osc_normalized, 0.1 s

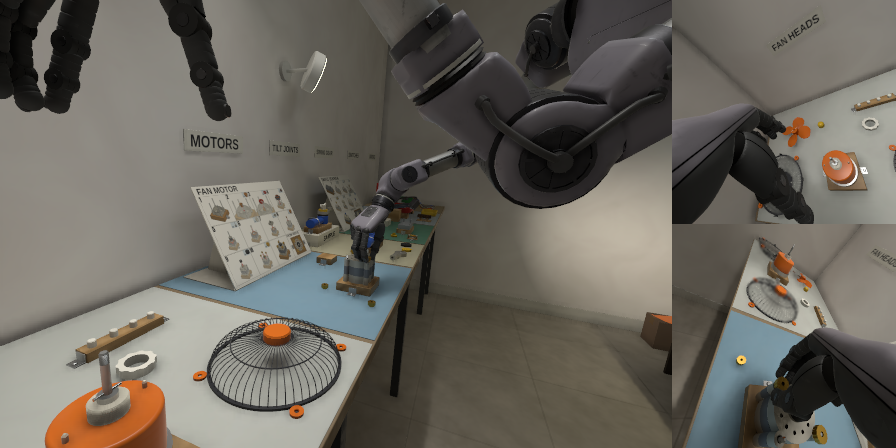R 332 -431 105, 0 -1 -100, 76 64 0, 15, tips 16 34 123, 22 63 124, 5 64 125, -11 40 59, -27 38 54. L 603 157 394, 0 0 -100, -100 0 0, 96, tips 15 12 123, 26 -105 124, 5 -106 125, -16 -106 122, -40 -102 103. Base. Camera 468 399 360, -5 -98 -20, -100 4 5

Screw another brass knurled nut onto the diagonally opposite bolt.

[0.000, 0.000, 0.000, 0.001, 0.003, 0.289, 0.74, 0.001, 0.006, -0.002, 0.001, -0.007, 0.005, 0.000, 0.000, 0.000, 0.000, 0.000, 0.000, 0.000, 0.000, 0.000, 0.000, 0.000, 0.000, 0.000, 0.000, 0.000, -1.00, 0.000, 0.000, 0.000, 0.000, 0.000, 0.000, 0.000, 0.000, 0.000, 0.000, 0.000, 0.000, 0.000, 0.000, 0.000, 0.000, 0.000, 0.000]
